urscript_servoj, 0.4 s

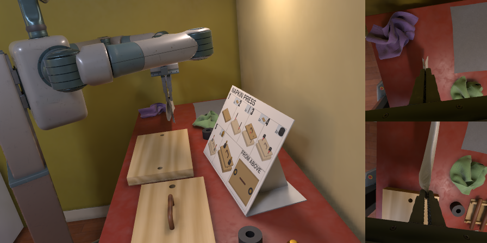R joints 91 13 -92 102 -90 88 -150, 536 36 182, 0 0 -100, 86 -51 -1, 8. L joints 88 39 -88 91 89 -91 112, 660 241 182, 0 0 -100, 86 -51 0, 2. Torso joints 752. Base. Camera -78 -1125 565, 47 81 -36, 83 -54 -14
servoj([1.5824, 0.2235, -1.5976, 1.7843, -1.5650, 1.5408, -2.6168]) # right
rq_move(240) # right
servoj([1.5407, 0.6861, -1.5328, 1.5960, 1.5459, -1.5897, 1.9489]) # left
rq_move(251) # left
set_torso([0.752])
set_base([0.000, 0.000, 0.0000])

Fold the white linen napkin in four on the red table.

servoj([1.5619, 0.1924, -1.6482, 1.8177, -1.6500, 1.5312, -2.5464]) # right
rq_move(242) # right
servoj([1.4889, 0.7369, -1.5313, 1.6674, 1.4871, -1.5098, 1.9660]) # left
rq_move(255) # left
set_base([0.000, 0.000, -0.0001])
